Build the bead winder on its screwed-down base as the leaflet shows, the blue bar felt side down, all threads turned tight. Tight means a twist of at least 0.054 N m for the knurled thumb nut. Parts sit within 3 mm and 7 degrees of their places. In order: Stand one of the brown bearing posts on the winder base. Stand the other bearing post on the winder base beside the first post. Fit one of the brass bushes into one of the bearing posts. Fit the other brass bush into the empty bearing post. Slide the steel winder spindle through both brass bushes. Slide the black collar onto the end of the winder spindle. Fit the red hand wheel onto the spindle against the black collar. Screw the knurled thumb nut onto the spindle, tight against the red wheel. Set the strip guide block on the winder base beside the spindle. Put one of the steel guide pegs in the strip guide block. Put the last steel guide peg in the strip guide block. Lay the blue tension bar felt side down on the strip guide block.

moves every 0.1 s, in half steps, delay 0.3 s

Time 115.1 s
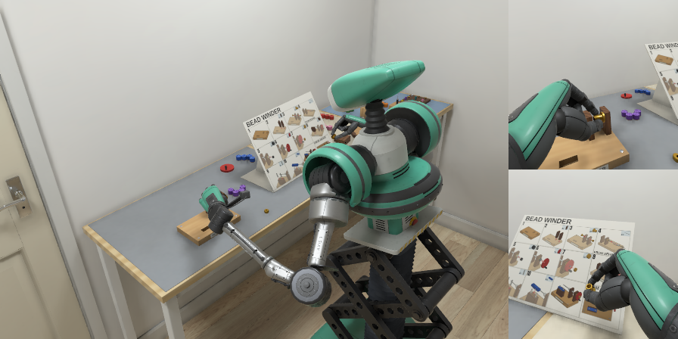C530 R573711674425564484442446561000t516536625i516559626m507544568r490541561l478540555e643738601 L460711567519564574557554439000t515463625i516440626m507456569r490459561l479460555e524715463

B500562500
B500561500
Rt500506498 B500558500
B500554500
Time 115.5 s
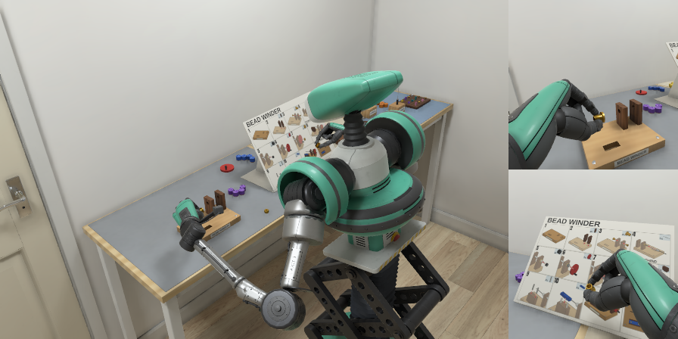C530 R554711657425564484442446561000t516536625i516559626m507544568r490541561l478540555e624738584 L441711550519564574557555439000t515463625i516440626m507456569r490459561l479460555e505715445

B500549500
B500544500
B500538500
B500531500
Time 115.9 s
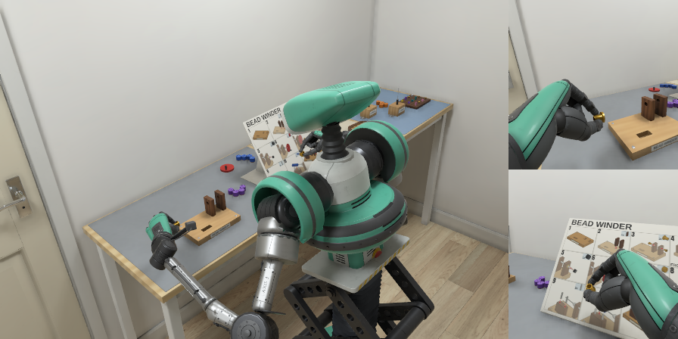C530 R536711640425564485442446561000t515536624i516559626m507544568r490541561l478540555e606738567 L423711533519564574557554439000t515463625i516440626m507456569r490459561l479460555e488715429

B500523500
B501515500
B500507500
hold
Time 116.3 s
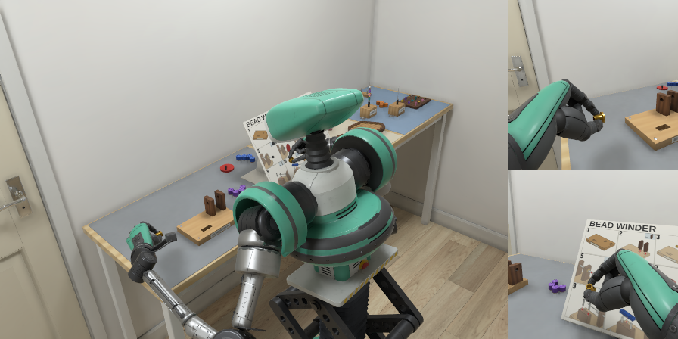C530 R526711630425564485441446561000t515536624i516559626m507544568r490541561l478540555e594738556 L412711523519564574557554439000t515463625i516440626m507456569r490459561l479460555e476715418

hold
hold
hold
hold
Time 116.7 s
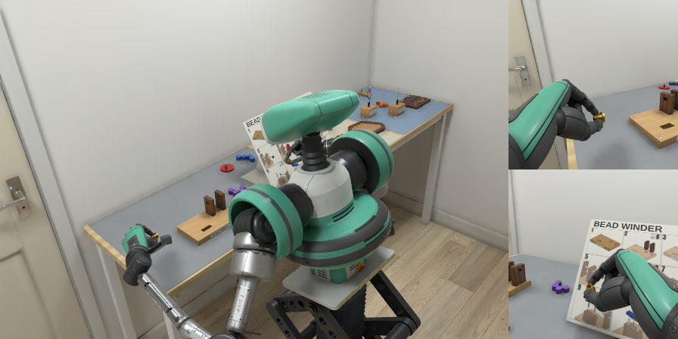C530 R524711629425564484442446561000t515536624i516559626m507544568r490541561l478540555e591738553 L411711521519564574557554439000t515463625i516440626m507456569r490459561l479460555e473715415

hold
hold
L488494530506494500500
L471490560515486499500
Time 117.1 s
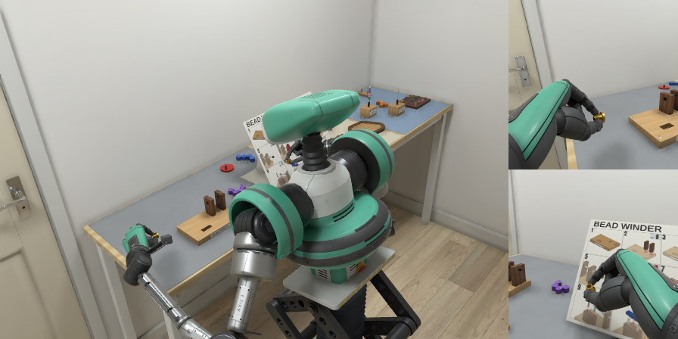C530 R524711628425564484442446561000t515536624i516559626m507544568r490541561l478540555e592738553 L411711521519564574557554439000t515463625i516440626m507456569r490459561l479460555e473715415

L459488583520482496500
L456488595522480497500e440506541
L459484602524480498500e435504550
L466480602527482501500
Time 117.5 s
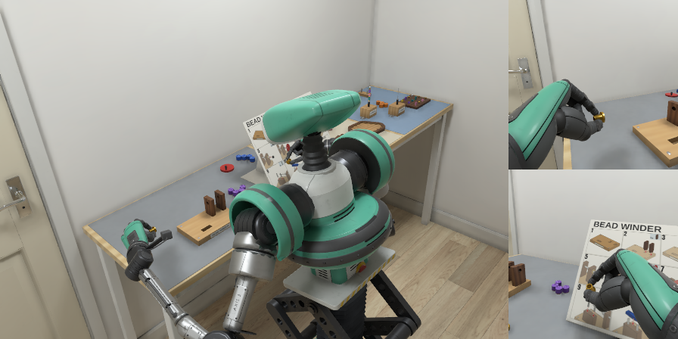C530 R524711628425564484442446561000t515536624i516559626m507544568r490541561l478540555e592738553 L407709529515559579561558446000t515463625i516440626m507456569r490459561l479460555e470716417

L480474605528488505500
L498470607529494508500
L517464605530502512500e493548601
L534462600528508516500e529566628
